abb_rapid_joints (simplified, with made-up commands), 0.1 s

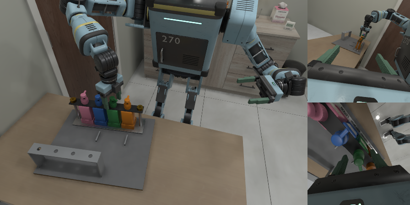R joints 130 37 -127 103 -77 64 165, 481 -211 959, 0 0 -100, -96 29 0, 68. L joints -4 36 36 121 -54 77 -60, 331 323 1052, 38 -92 -7, -92 -39 8, 110. Torso joints 470. Base. Camera 1041 139 1560, -70 -20 -69, -30 95 3
T_ROB_R: MoveAbsJ [129.5,36.7,-126.9,103.1,-77.2,63.9,164.9], v10, fine, tool0;
T_ROB_R: g_MoveTo 68.0;
T_ROB_L: MoveAbsJ [-3.8,36.2,35.9,121.3,-54.3,76.8,-59.6], v10, fine, tool0;
T_ROB_L: g_MoveTo 110.0;
Set_torso [470.3];
Set_base [0.0,0.0,0.0];

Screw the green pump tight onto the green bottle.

T_ROB_R: MoveAbsJ [128.6,37.2,-125.6,103.1,-78.0,64.8,151.6], v60, fine, tool0;
Set_base [-0.1,0.0,0.0];
